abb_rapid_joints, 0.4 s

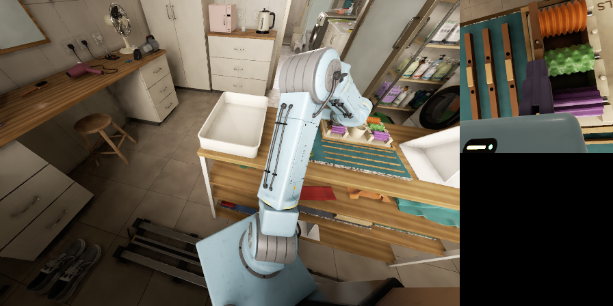R joints 31 31 -50 108 85 49 64, 356 -522 73, 59 -50 -63, -65 -76 0, 0. Torso joints 328. Base. Camera 10 153 493, 60 -28 -75, -43 -91 0
MoveAbsJ [30.5,31.2,-50.1,108.0,84.9,49.4,64.3], vmax, fine, tool0;
g_MoveTo 0.0;
Set_torso [327.6];
Set_base [0.0,0.0,0.0];

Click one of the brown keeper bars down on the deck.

MoveAbsJ [30.2,31.1,-50.2,107.7,83.5,48.9,65.8], vmax, fine, tool0;
g_MoveTo 0.4;
Set_torso [326.6];
